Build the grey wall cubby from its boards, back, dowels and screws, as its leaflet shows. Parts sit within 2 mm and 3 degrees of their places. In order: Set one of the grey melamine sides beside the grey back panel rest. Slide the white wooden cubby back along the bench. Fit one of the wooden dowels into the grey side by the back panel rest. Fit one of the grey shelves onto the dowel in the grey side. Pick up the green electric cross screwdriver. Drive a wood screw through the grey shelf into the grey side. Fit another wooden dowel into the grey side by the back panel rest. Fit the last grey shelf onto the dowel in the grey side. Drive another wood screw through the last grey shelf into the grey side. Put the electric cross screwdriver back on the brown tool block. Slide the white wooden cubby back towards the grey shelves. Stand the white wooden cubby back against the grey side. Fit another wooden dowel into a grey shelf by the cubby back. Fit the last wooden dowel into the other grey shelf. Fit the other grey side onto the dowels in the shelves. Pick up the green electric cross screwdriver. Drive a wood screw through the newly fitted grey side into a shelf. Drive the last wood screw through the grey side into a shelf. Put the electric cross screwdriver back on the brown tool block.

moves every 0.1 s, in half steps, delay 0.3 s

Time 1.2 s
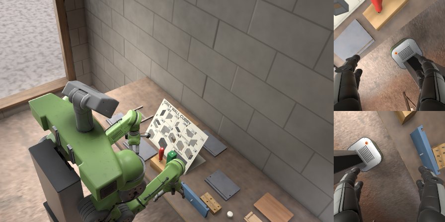C542 R529832458498600508598501518126t518426647i518574647m482574647r482426647e474800410 L480832527505600496503495400126t518574647i518426647m482426647r482574647e418799490

B496561499
B497563499
B497565500
B496567500
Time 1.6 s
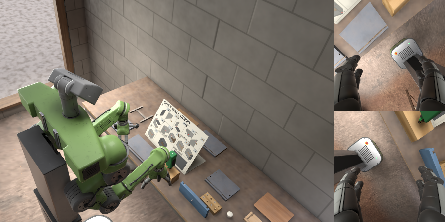C542 R511832476498600508598501518126t518426647i518574647m482574647r482426647e457800427 L462832545505600495503495400126t518574647i518426647m482426647r482574647e401799507

B495568500
B496569500
B496568500
B496568500
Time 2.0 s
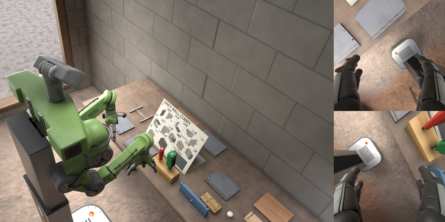C542 R491832496498600508598501518126t518426647i518574647m482574647r482426647e437800447 L442832565505600495503495400126t518574647i518426647m482426647r482574647e381799528

B496568500
B496567500
B496565500
B496564500
